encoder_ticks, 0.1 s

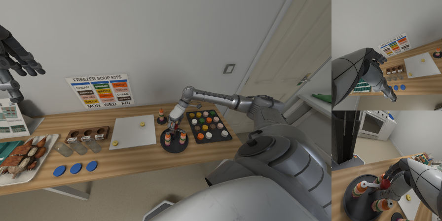R joints 26 69 -34 115 103 -72 -65, 483 -318 181, 1 0 -100, -20 98 -1, 36, tips 14 24 134, 26 77 135, 7 77 135, -11 44 71. L joints 112 67 -61 114 -87 97 -107, 473 117 636, 0 0 -100, -100 0 0, 104, tips 9 10 133, 25 -112 135, 6 -113 135, -11 -113 131. Torso joints 921. Base. Head -29 44. Camera 127 -42 763, 62 -35 -70, -49 -87 0
2342,2829,1664,3352,3218,1226,1312,36,14,24,134,26,77,135,7,77,135,-11,44,71,3322,2807,1355,3341,1061,3155,829,104,9,10,133,25,-112,135,6,-113,135,-11,-113,131,921,0,0,2048,1715,2554

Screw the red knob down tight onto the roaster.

2422,2780,1622,3286,3266,1057,1107,30,15,28,134,26,74,135,7,72,135,-11,44,71,3323,2808,1355,3341,1062,3155,830,104,9,10,133,25,-112,135,6,-113,135,-11,-113,131,921,0,0,2048,1715,2554
